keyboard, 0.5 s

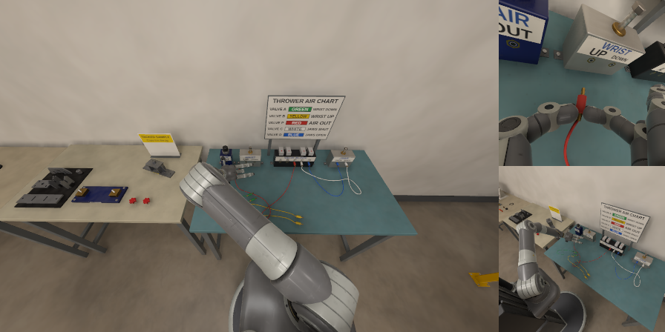R -74 845 691, 44 64 63, 88 -43 -18, 5, tips 0 -17 159, 30 103 174, 0 12 160, -30 97 176. Base. Head 6 49. Camera 915, 0 75 66, 100 0 0

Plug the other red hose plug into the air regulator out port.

> a85 f9 w28 k1 q9 l2 x5 middle 0 0 2
